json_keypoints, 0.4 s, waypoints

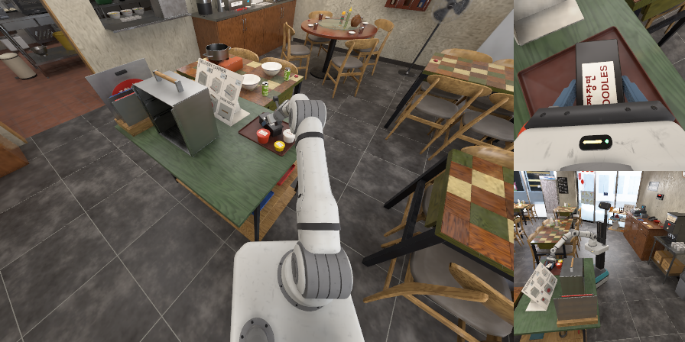R 890 42 49, 58 30 -76, 46 -89 0, 80. Base. Head -2 52. Camera -1 148 703, 61 -2 -79, -3 -100 0
{"arm": {"points": [820.3, 5.8, 139.9, 866.7, 86.4, 49.0, 912.9, -2.5, 49.0]}, "base": [0.0, 0.0, 0.000], "head": [-0.029, 0.911]}

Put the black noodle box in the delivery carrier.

{"arm": {"points": [820.6, 5.7, 146.1, 869.4, 81.7, 55.2, 910.7, 2.0, 55.2]}}
